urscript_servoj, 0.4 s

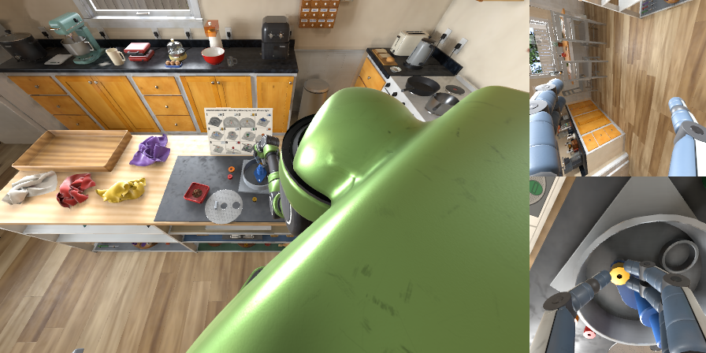R joints 46 17 74 26 -60 137, 492 -588 72, 0 0 -100, -99 17 0, 15, tips 0 -17 145, 12 16 146, -12 16 146. L joints 30 -17 140 0 -107 0, 408 407 267, 71 41 -57, -49 -28 -82, 126, tips 0 75 145, 12 -74 147, -12 -74 147. Torso joints 768. Base. Head -54 56. Camera 75 -59 922, 33 -45 -83, -81 -59 0
servoj([0.8047, 0.3027, 1.2981, 0.4588, -1.0510, 2.3870]) # right
rq_move(224) # right
set_thumb([0.000, -0.017, 0.145]) # right
set_index([0.012, 0.016, 0.146]) # right
set_middle([-0.012, 0.016, 0.146]) # right
servoj([0.5192, -0.3052, 2.4387, -0.0018, -1.8656, 0.0041]) # left
rq_move(0) # left
set_thumb([0.000, 0.075, 0.145]) # left
set_index([0.012, -0.074, 0.147]) # left
set_middle([-0.012, -0.074, 0.147]) # left
set_torso([0.768])
set_base([0.000, 0.000, 0.0000])
set_head([-0.9383, 0.9738])

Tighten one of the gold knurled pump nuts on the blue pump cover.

servoj([0.8534, 0.4443, 1.0850, 0.6947, -1.4571, 1.6391]) # right
rq_move(208) # right
set_thumb([0.000, -0.021, 0.145]) # right
set_index([0.012, 0.020, 0.146]) # right
set_middle([-0.012, 0.020, 0.147]) # right
servoj([0.5182, -0.3053, 2.4388, -0.0022, -1.8655, 0.0048]) # left
set_base([0.000, 0.000, 0.0004])
